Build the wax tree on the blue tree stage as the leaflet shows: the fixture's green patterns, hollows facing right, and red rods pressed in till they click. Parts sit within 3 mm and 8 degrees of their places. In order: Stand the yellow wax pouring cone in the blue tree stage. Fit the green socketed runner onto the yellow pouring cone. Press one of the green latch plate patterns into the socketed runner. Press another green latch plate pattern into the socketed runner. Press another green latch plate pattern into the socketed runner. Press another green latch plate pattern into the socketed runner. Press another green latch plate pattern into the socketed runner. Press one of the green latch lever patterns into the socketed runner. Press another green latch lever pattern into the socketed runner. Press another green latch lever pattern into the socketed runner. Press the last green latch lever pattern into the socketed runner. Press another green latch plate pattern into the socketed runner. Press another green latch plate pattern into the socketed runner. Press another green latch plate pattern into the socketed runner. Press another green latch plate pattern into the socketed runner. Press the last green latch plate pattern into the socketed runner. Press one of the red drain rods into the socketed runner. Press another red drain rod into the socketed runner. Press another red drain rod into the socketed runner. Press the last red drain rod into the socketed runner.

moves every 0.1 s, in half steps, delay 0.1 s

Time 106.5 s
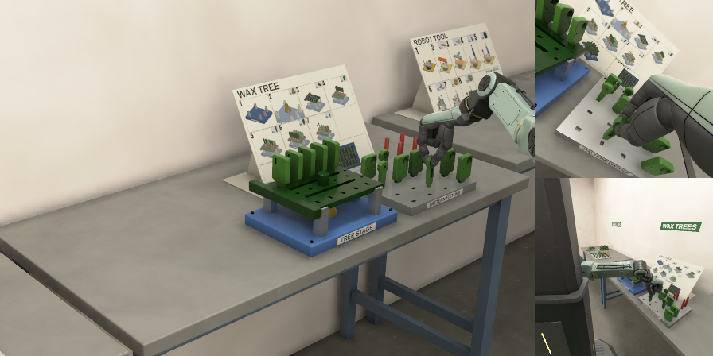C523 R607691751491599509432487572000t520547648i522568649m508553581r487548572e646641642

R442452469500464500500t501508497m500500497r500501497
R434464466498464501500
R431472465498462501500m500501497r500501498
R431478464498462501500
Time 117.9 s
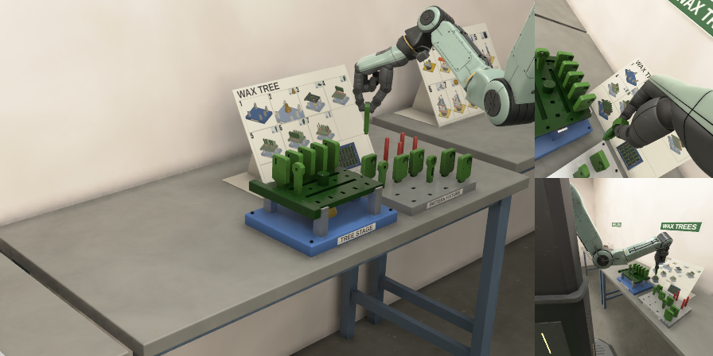C523 R564661758488599504403488521000t519545648i522566650m508554576r486552567e632632678

R445486428498462501500
R445486428498462501500
R445486428497464499500
R445488428497464499500
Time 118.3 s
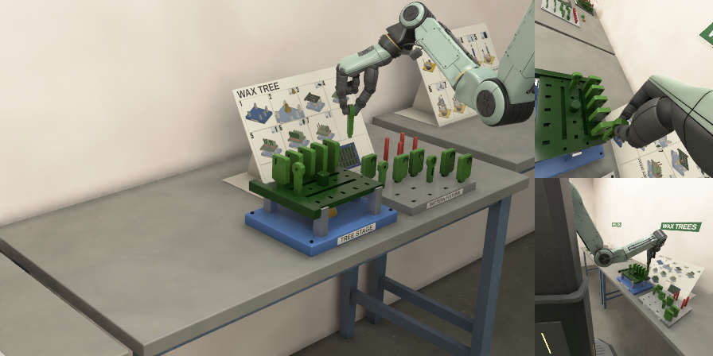C523 R553658743488599500401488493000t519545648i522566650m508554576r486552567e627632677

R444490426498462501500
R445492428498462501500
R443500429498462501500
R446514430498464501500
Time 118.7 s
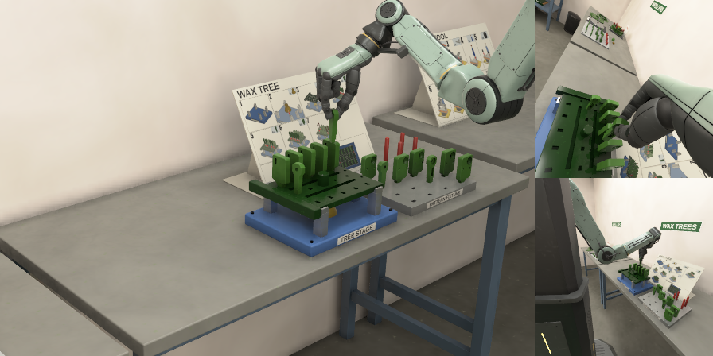C523 R541656727489599497407488465000t519545648i522566650m508554576r486552567e621630677

R452536438498464501500
R459554448498466501500
R473566464498474501500
R486570480498484501500
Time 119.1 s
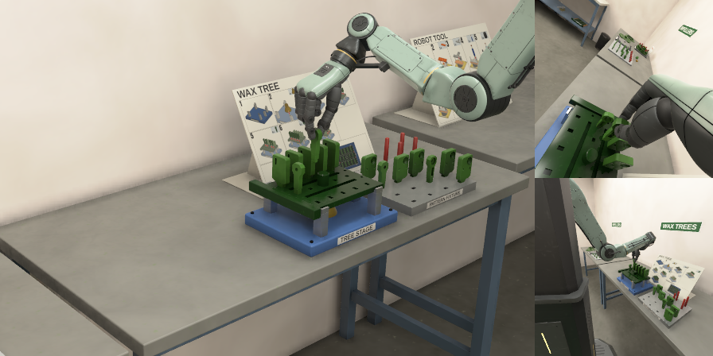C523 R531666714490599493419488442000t519545648i522566650m508554576r486552567e614628676

R494558492
R499542498501498502500
R502522499
hold
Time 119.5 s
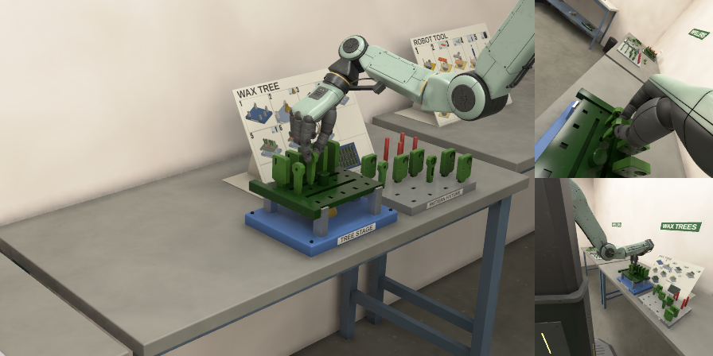C523 R529678712490599492423487438000t519545648i522566650m508554576r486552567e613628676

hold
R500504500498508501500
R500508500496512502500
R502508499
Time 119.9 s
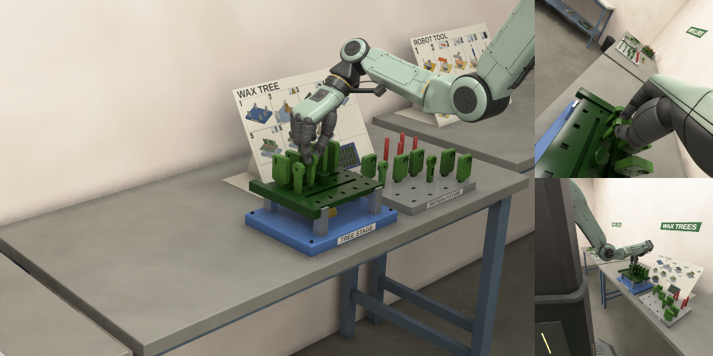C523 R529679712490599492420487441000t519545648i522566650m508554576r486552567e613629675

R502508499
R499510498
R499510498
R500506500
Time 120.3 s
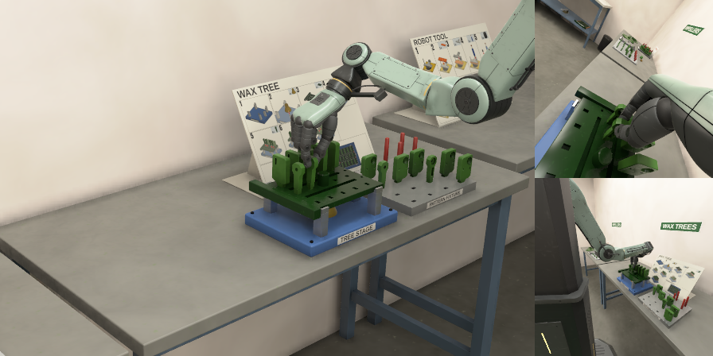C523 R529681712489599491420486442000t519545648i522566650m508554576r486552567e614629674

hold
hold
hold
R500504500t503516494i503483493m500500501r500499501
R500508500t504526490i505473488
